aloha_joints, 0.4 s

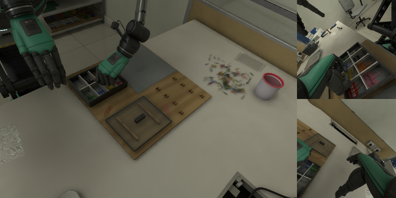R joints 116 28 -85 125 -112 97 -85, 431 9 207, 0 0 -100, 100 0 0, 96, tips 15 -12 123, 21 106 124, 4 106 125, -13 107 122, -28 104 102. L joints -40 114 33 117 135 -42 -72, 421 189 41, 0 -3 -100, -2 100 -3, 1, tips 18 -34 107, 19 -55 108, 7 -45 63, -10 -42 56, -22 -42 51. Torso joints 162. Camera 892 -104 609, -43 49 -75, 64 76 13
[-0.704, 1.998, 0.574, 2.041, 2.359, -0.729, -1.264, 0.01, 0.018, -0.034, 0.107, 0.019, -0.055, 0.108, 0.007, -0.045, 0.063, -0.010, -0.042, 0.056, -0.022, -0.042, 0.051, 2.016, 0.495, -1.482, 2.184, -1.954, 1.688, -1.492, 1.00, 0.015, -0.012, 0.123, 0.021, 0.106, 0.124, 0.004, 0.106, 0.125, -0.013, 0.107, 0.122, -0.028, 0.104, 0.102, 0.162]

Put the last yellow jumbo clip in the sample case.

[-0.715, 2.000, 0.575, 2.039, 2.358, -0.718, -1.268, 0.00, 0.018, -0.037, 0.105, 0.020, -0.052, 0.106, 0.007, -0.045, 0.063, -0.011, -0.042, 0.056, -0.021, -0.042, 0.052, 2.016, 0.496, -1.482, 2.184, -1.954, 1.687, -1.492, 1.00, 0.015, -0.012, 0.123, 0.021, 0.106, 0.124, 0.004, 0.106, 0.125, -0.013, 0.107, 0.122, -0.028, 0.104, 0.102, 0.162]
